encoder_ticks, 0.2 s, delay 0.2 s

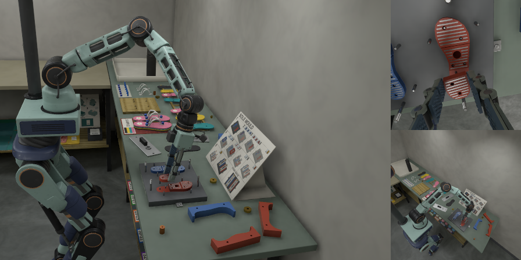R joints 2 58 -44 91 32 56 119, 429 -294 823, -24 -5 -97, 13 -99 2, 40. Torso joints 351. Base. Camera 169 -1477 1559, 25 87 -41, 97 -24 8
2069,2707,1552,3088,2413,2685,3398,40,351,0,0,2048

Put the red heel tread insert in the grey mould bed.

2098,2739,1552,3073,2449,2695,3457,29,351,0,0,2048
